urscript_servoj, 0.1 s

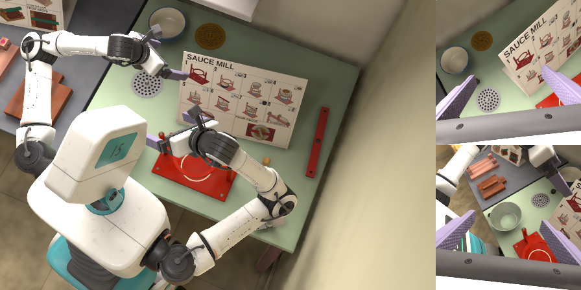R joints 88 22 -25 116 -72 101 41, 305 -6 396, 7 74 -67, 89 -35 -30, 128. L joints 101 41 -64 109 -99 99 52, 512 145 290, 53 -13 -84, -25 -97 0, 128. Torso joints 304. Base. Camera -56 -403 1651, 30 19 -94, 59 -81 2
servoj([1.5281, 0.3763, -0.4313, 2.0312, -1.2616, 1.7597, 0.7112]) # right
rq_move(0) # right
servoj([1.7555, 0.7103, -1.1181, 1.9046, -1.7199, 1.7252, 0.9023]) # left
rq_move(0) # left
set_torso([0.304])
set_base([0.000, 0.000, 0.0000])

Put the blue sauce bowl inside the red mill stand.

servoj([1.5295, 0.3734, -0.4347, 2.0290, -1.2640, 1.7591, 0.7110]) # right
servoj([1.7528, 0.7157, -1.1167, 1.9079, -1.7199, 1.7223, 0.9006]) # left
set_base([0.002, 0.000, -0.0258])
